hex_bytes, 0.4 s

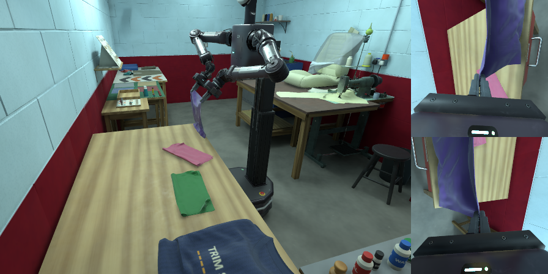R -94 396 1639, -62 73 -30, -65 -68 -32, 2. L -21 396 1388, -68 73 -7, 72 69 8, 2. Base. Camera 1463, 0 42 91, 100 0 0

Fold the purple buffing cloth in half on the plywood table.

7BC85AA0185D80380BFFF7C17AA9F979A80D7F7FFF800800800
